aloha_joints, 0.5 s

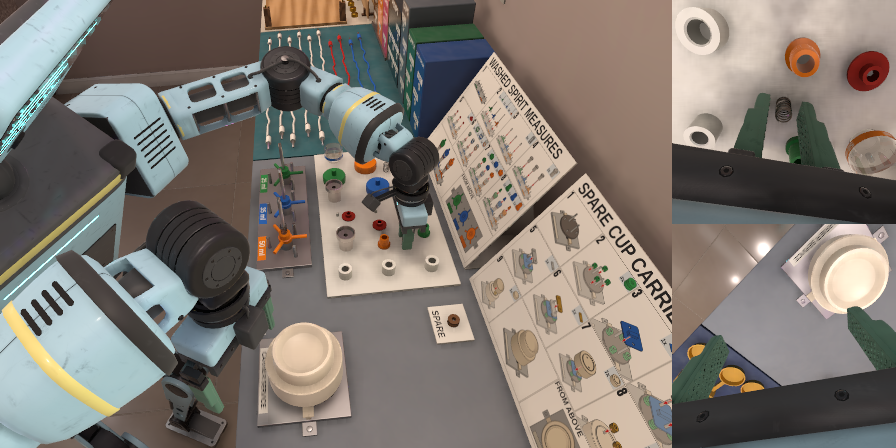R joints 141 14 -90 85 -69 96 -108, 497 -22 236, 0 0 -100, 0 100 0, 110. L joints -49 125 64 76 101 -75 48, 573 441 21, -1 0 -100, -50 87 0, 27. Torso joints 374. Base. Camera 737 -219 755, -31 63 -71, 91 41 -4
[-0.863, 2.184, 1.108, 1.331, 1.761, -1.311, 0.840, 0.24, 2.464, 0.243, -1.579, 1.483, -1.208, 1.684, -1.882, 1.00, 0.374, 0.000, 0.000, 0.000]

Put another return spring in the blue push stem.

[-0.868, 2.188, 1.107, 1.326, 1.763, -1.310, 0.839, 0.09, 2.462, 0.243, -1.581, 1.484, -1.210, 1.681, -1.882, 1.00, 0.376, 0.000, 0.000, 0.000]
